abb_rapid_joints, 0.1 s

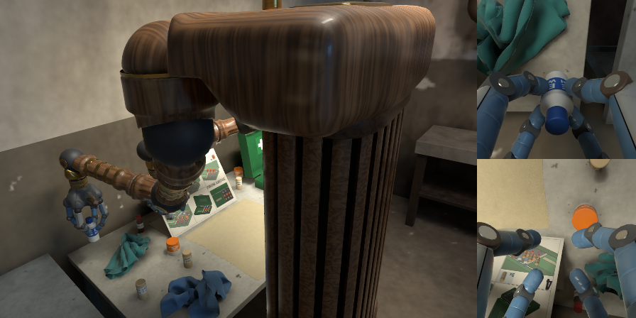R joints 37 62 -99 107 58 -102 33, 579 -119 990, -3 -21 -98, 78 61 -15, 59, tips 0 -40 179, 39 0 179, 0 39 179, -39 0 179. L joints -39 45 53 74 -35 -102 -64, 776 120 976, 1 0 -100, -62 78 -1, 34, tips 0 27 179, 27 0 179, 0 -26 179, -27 0 178. Torso joints 527. Base. Camera -322 611 1678, 55 -73 -40, -81 -59 -5
T_ROB_R: MoveAbsJ [36.6,62.2,-99.1,106.6,58.3,-101.7,33.5], vmax, fine, tool0;
T_ROB_R: g_MoveTo 59.3;
T_ROB_R: Set_thumb [0.0,-39.8,178.6];
T_ROB_R: Set_index [39.2,0.0,178.7];
T_ROB_R: Set_middle [0.0,39.2,178.7];
T_ROB_R: Set_ring [-39.2,0.0,178.7];
T_ROB_L: MoveAbsJ [-39.0,45.1,52.7,73.9,-34.9,-101.6,-63.9], vmax, fine, tool0;
T_ROB_L: g_MoveTo 33.5;
T_ROB_L: Set_thumb [0.0,27.0,178.6];
T_ROB_L: Set_index [26.6,0.4,178.7];
T_ROB_L: Set_middle [0.4,-26.1,178.7];
T_ROB_L: Set_ring [-26.6,-0.2,178.2];
Set_torso [526.9];
Set_base [0.0,0.0,0.0];

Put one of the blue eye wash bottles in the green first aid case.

T_ROB_R: g_MoveTo 59.5;
T_ROB_R: Set_index [39.6,0.0,178.8];
T_ROB_R: Set_middle [0.0,39.5,178.8];
T_ROB_R: Set_ring [-39.6,0.0,178.8];
T_ROB_L: MoveAbsJ [-42.4,42.5,53.8,82.2,-34.8,-107.0,-65.8], vmax, fine, tool0;
T_ROB_L: g_MoveTo 18.5;
T_ROB_L: Set_thumb [0.0,12.6,171.4];
T_ROB_L: Set_index [6.3,1.7,168.5];
T_ROB_L: Set_middle [1.0,-5.2,167.7];
T_ROB_L: Set_ring [-7.0,0.2,168.0];
Set_base [0.1,0.0,0.0];
